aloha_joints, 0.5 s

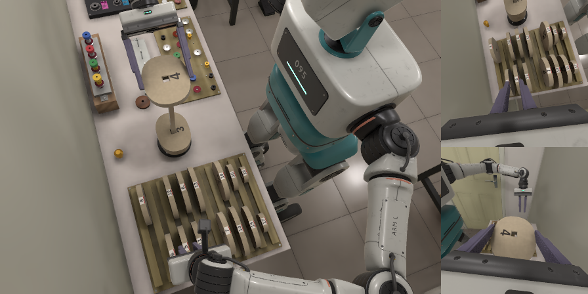R joints 123 66 -116 106 -24 55 -62, 438 -123 377, 5 87 -49, 99 -10 -6, 110. L joints 93 55 -94 87 -73 76 111, 524 252 190, 6 -34 -94, -98 14 -11, 25. Torso joints 365. Base. Camera 553 338 1057, -23 -33 -92, -92 39 8
[1.632, 0.958, -1.637, 1.523, -1.266, 1.323, 1.940, 0.20, 2.140, 1.147, -2.019, 1.859, -0.412, 0.964, -1.080, 0.86, 0.365, 0.000, 0.000, 0.000]

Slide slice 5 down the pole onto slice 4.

[1.526, 0.885, -1.706, 1.380, -1.316, 1.284, 1.942, 0.20, 2.131, 1.183, -2.053, 1.888, -0.436, 0.953, -1.175, 0.82, 0.365, 0.000, 0.000, 0.000]
